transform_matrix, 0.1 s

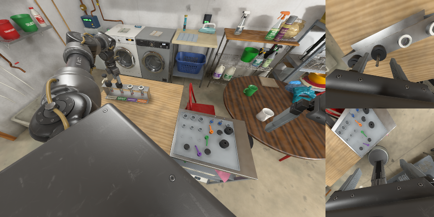R 367 -123 1359, 0 0 -100, 0 -100 0, 110. L 389 783 1042, 0 0 -100, -8 -100 0, 61. Base. Head 42 53. Camera 106 50 1591, 45 40 -80, 66 -75 0
right matrix: 1.000 -0.001 -0.002 0.367 -0.001 -1.000 -0.001 -0.123 -0.002 0.001 -1.000 1.359; gripper: 0.110
left matrix: 0.997 -0.080 0.003 0.389 -0.080 -0.997 0.002 0.783 0.003 -0.002 -1.000 1.042; gripper: 0.061
base: 0.000 0.000 0.000
head: 0.726 0.924

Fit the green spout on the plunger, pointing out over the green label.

right matrix: 1.000 -0.001 -0.001 0.367 -0.001 -1.000 0.000 -0.123 -0.001 0.000 -1.000 1.359
left matrix: 0.999 -0.054 0.003 0.394 -0.054 -0.999 0.002 0.771 0.003 -0.002 -1.000 1.071; gripper: 0.039
